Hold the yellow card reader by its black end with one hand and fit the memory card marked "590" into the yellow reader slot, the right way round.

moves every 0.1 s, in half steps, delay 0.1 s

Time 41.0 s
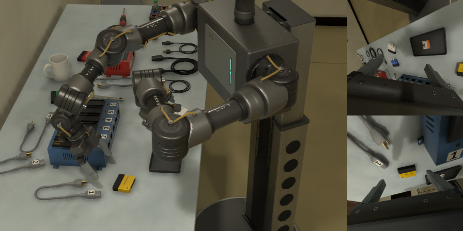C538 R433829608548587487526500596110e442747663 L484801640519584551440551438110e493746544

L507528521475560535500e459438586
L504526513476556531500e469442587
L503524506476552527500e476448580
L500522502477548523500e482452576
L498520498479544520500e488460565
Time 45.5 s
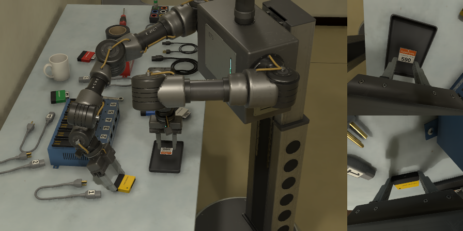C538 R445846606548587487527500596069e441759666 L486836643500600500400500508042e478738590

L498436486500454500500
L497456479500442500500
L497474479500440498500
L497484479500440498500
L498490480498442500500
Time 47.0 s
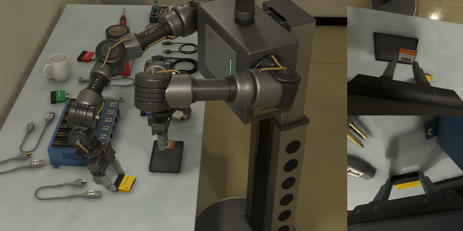C538 R445846606547587487527500596069e441759666 L483824628500600500492500400042e481730573

L497504479498440500500
L498504482498440500500
L498502482500440500500e506502483
L497502479500442500500e507500479
L497502479500442500500
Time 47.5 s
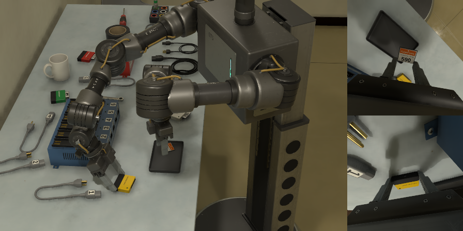C538 R445846606548587487527500596069e441759666 L482825623500600500545500410042e483731567

L497504479500442500500
L498504482500442500500e506492485
L496502481500442500500e507478493
L497502479500442500500e508484487
L497502479500440500500
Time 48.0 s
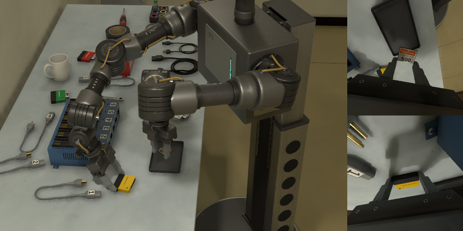C538 R445846606548587487527500596069e441759666 L482826618500600500581500442042e484730564

L497502479500442500500
L497502479500440500500
L497504479500440500500
L498504482500442500500
L498504480500442500500
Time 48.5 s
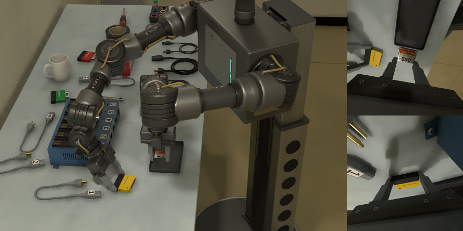C538 R445846606548587487527500596069e442759666 L481827612500600501600500497042e487732557

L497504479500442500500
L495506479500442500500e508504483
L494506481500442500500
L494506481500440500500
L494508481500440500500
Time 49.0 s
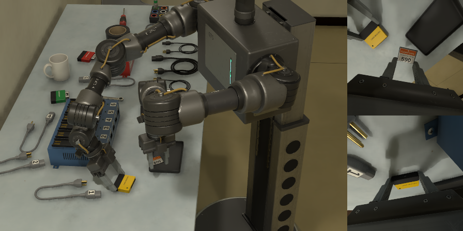C538 R445846606547587487527500596069e441759666 L479828607500600501587500549042e489734552

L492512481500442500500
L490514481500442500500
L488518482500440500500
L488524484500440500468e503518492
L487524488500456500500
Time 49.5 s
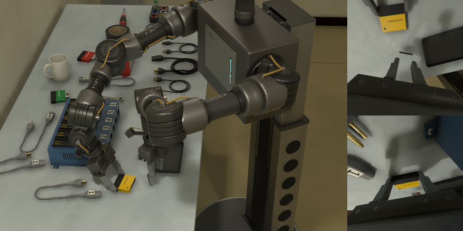C538 R445846606547587487527500596069e441759666 L477832603500600500554500584032e490738549

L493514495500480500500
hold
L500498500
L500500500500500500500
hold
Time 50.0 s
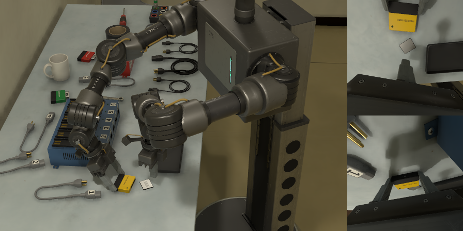C538 R445846606547587487527500596069e442758665 L476835601500600500541500591000e490740548

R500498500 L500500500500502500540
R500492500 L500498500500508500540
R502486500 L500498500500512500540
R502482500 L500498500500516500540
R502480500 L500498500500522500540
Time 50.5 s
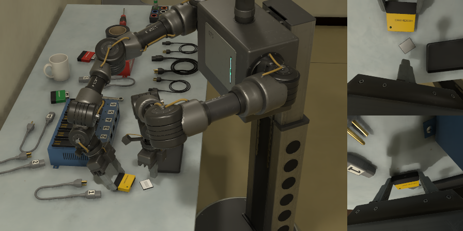C538 R445844606547587487527500596069e441757666 L476835601500600500548500588000e490740548

R502476498 L500498500500526500540
R502470498 L500496500500532500540
R500464498 L500496502500538500540
R498460500 L498496502500546500535
R496456500498498502500 L498494502500552500500
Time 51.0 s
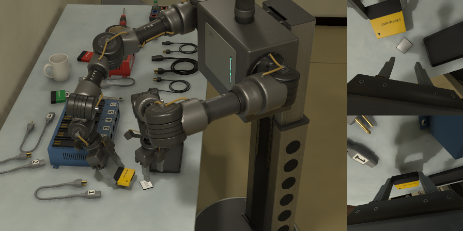C538 R445836606547587487527500596069e439752668 L475834602500600501573500568068e490738549

R492452497493496509500 L496494500500558500500e497480508
R487450494485492520500 L494494501500564500500
R481448494476486529500 L492492503500568500500
R475446491471484537500 L490492503500574500500
R469446490471484539500 L488492501500576502500
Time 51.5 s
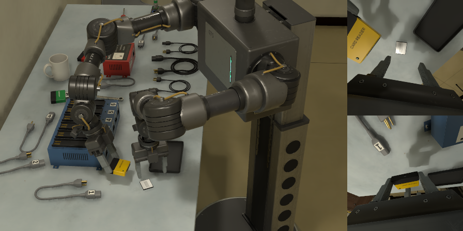C538 R441823604530592476516520597069e433742680 L473832602501600500599499515074e490734550

R465450490471484539500 L486492500500576502500
R463452487471484537500 L486492500500576500500
R461456489471484537500 L484492502500572500500e496480514
R459460489473484535500 L483492504500570500500e496476514
R459464491476486533500 L483492504500566500500
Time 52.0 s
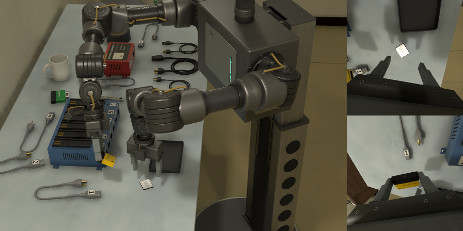C538 R431811601504589455491545589069e429736693 L469830602500600500586500450074e489730553

R459466489476488529500 L482492502500560500500
R463472489479488526500 L484496500500552500500
R467478492483490522500 L486496500500546502500
R468482494485492520500e495500522 L488496501500540502500
R475484493486492516500e497498522 L490496503500532500500
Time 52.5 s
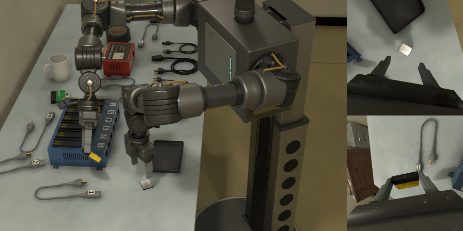C538 R422804599490580441472554579069e427735700 L466829602500600500557500418074e488727555

R480488496488494515500e498500520 L492498503500524500500
R482492498493496511500e498504516 L494498501500520500500
R484490496493496509500e499502512 L492496499500518500500
R488494497495496507500e499506510 L496500500500514500500
L498498500500508500500
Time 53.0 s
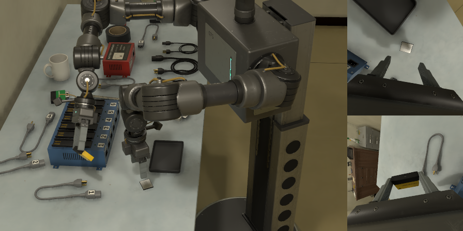C538 R417802598485574434462557573069e427735704 L463828603500600500539500408074e488726557

hold
hold
hold
L500508500500500500486
L502518500
L502534500
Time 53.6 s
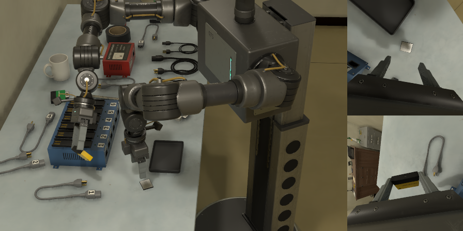C538 R417801598484573434461557572069e427736705 L463829603500600500537500407070e487727557

L500546500
L500550502
L500548502e493534505
L502544500500498502500e496532503
L502538500e495524505
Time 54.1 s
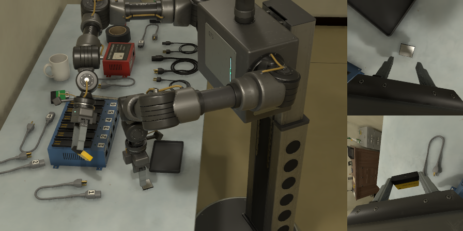C538 R417801598484573434461557572069e427736705 L463840603501600500537500407060e486735558

L500530500e498524502
L500522500e498516502
L502516500
L500508500
L502506500
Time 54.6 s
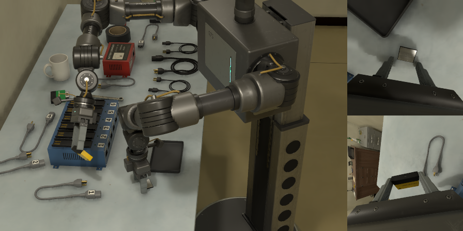C538 R416801598484573434461557572069e427736705 L464847603500600500538500407060e485740560

hold
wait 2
L500500500
L498502500500500498460
L498502500500500498460
L500500500500502500460
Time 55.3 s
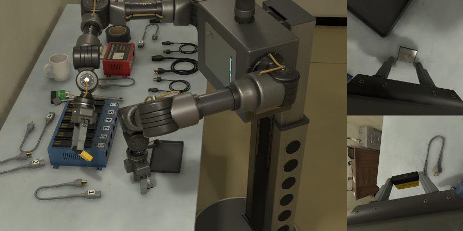C538 R417801598484573434461557572069e427736705 L463848603500600500538500407053e485741560

L500500498500500500460
L500500500500500500490
L500500500500500500490
L500498500500500500490
L500490500
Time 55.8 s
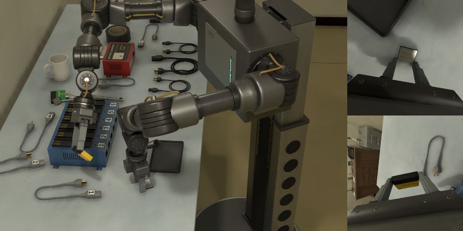C538 R417801598484573434461557572069e427736705 L463848603501600500537500407042e485741560

L500476500
L502454500
L502434500
L500422502
L500424500
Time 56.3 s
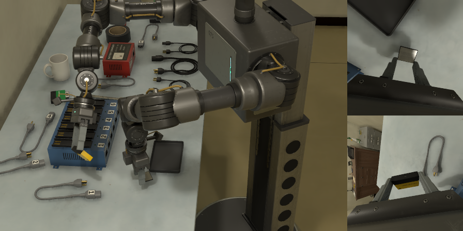C538 R417801598484573434461557572069e427736705 L463835603500600500537500407042e486731558

L500430500
L500438500e513448496
L500456500e508460503
L500472500
L500486502
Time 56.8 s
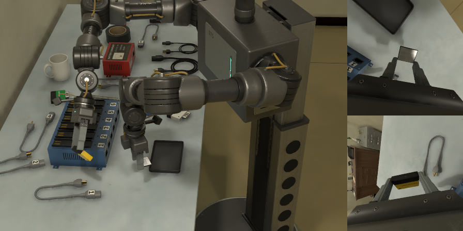C538 R417801598484573434461557572069e427736705 L463821603501600500537500407042e489720557

hold
L500500500
hold
hold
R501496506498500500500 L502502500502498496500
R501494510496500501500 L504504500503494492500
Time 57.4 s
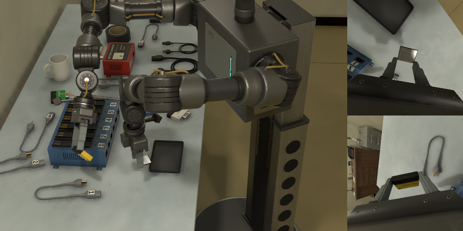C538 R417801598484573434461557572069e427736705 L463821603501600500538500407042e489720557

R502492514496498501500 L506506501503490490500
R504490515494496501500 L506506503503488488500
R504488519494496501500 L508506503506486487500
R505488521494496501500 L510506503506486483500
R505486525492496501500 L510508501507482479500
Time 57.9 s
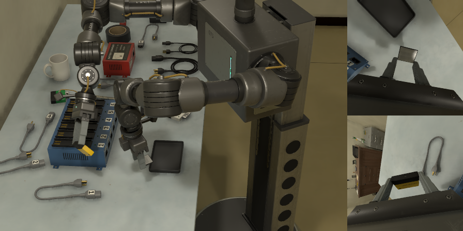C538 R417799602485570430459560569069e426736711 L465822603511599505547499412042e489722556

R507484527490496501500 L510510503507478475500
R506484531488494502500 L511510505509474473500
R508482535488494502500 L511508507512472469500
R509484537486494502500 L511508507512470465500
R513482538483492504500 L509506509513466461500
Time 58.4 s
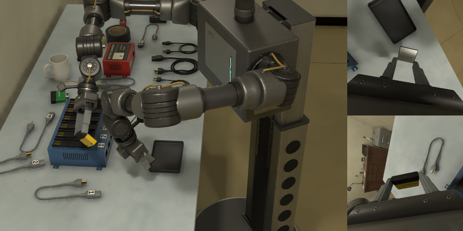C538 R419795610487562423455565561069e426738724 L467824605533593518564492424042e487729556

R516484536483492504500 L506504513515462458500
R516484536481492504500 L504502513516460456500
R518488534481490504500 L502498514516458454500
R522490533481490504500 L498494516516456452500
R525492529479490503500 L494490517518456452500
